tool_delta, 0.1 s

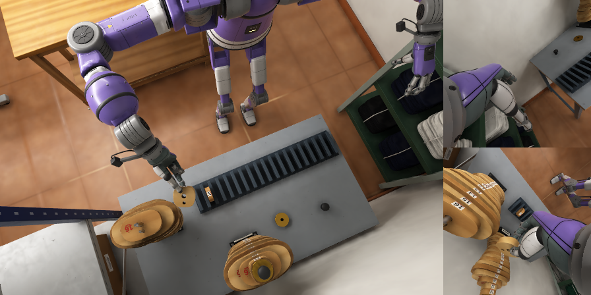R -126 825 78, 58 28 -77, -3 95 32, 13, tips 16 32 124, 24 61 125, 6 60 125, -10 42 56. L 609 864 452, 0 100 0, -28 0 96, 96, tips 15 12 123, 21 -106 124, 4 -106 125, -13 -107 122. Base. Camera 1187, 0 97 23, 100 0 0

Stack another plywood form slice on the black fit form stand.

R517457498511486490487t500518494i499492497m499491496r500501500 L500500500
